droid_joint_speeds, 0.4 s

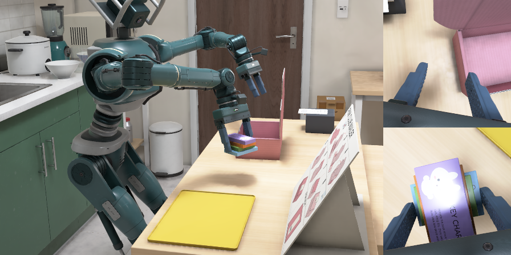R joints 109 55 -113 110 -103 80 -87, 490 -297 111, 28 -21 -94, -61 -79 -1, 87. L joints 103 52 -95 114 -99 70 -136, 505 175 176, 44 -17 -88, -35 -94 0, 52. Torso joints 347. Base. Camera 700 -1853 609, -22 94 -27, 98 22 -2

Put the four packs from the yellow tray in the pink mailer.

[-0.04, -0.48, 0.15, 0.06, 0.07, -0.04, -0.06, 0.30, -0.08, -0.03, 0.02, -0.21, 0.06, -0.17, -0.43, 0.52, 0.003, 0.000, 0.000, 0.000]
